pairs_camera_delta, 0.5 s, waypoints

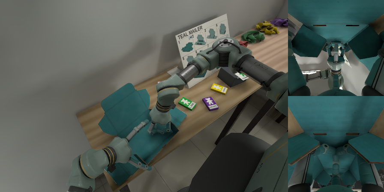R 54 166 758, -15 79 60, 27 62 -74, 0, tips 0 -8 130, 6 4 130, -7 4 132. L -20 184 667, 61 -9 79, -79 0 61, 142, tips 0 106 129, 94 -54 130, -85 -49 136. Base. Camera 675, -4 -67 -74

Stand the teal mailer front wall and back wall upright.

R: position x=+1 y=+3 z=+2 rotation rx=-0.3 ry=+0.3 rz=-0.1 thumb thumb_x=+0 thumb_y=+0 thumb_z=+1 index index_x=-1 index_y=-1 index_z=+0 middle middle_x=+2 middle_y=-1 middle_z=-1 | L: position x=-1 y=+2 z=-2 rotation rx=-1.1 ry=-0.6 rz=+0.7 thumb thumb_x=+0 thumb_y=+0 thumb_z=+1 index index_x=+0 index_y=+0 index_z=+0 middle middle_x=+18 middle_y=+11 middle_z=+10 | base forward=+0 left=+0 turn_left=+0.0
